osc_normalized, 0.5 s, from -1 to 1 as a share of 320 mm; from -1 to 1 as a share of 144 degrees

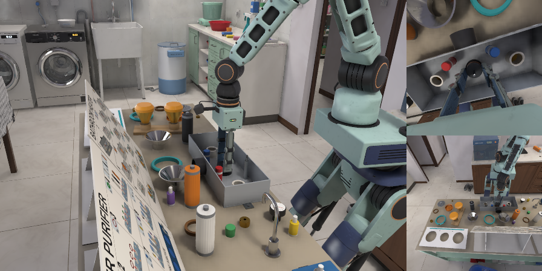R 431 -3 862, 1 0 -100, 12 -99 0, 43. Base. Camera 663 894 1361, -17 -90 -41, -98 17 2

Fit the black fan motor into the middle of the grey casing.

[-0.001, -0.002, -0.045, 0.000, 0.000, 0.000, 0.54, 0.000, 0.000, 0.000]
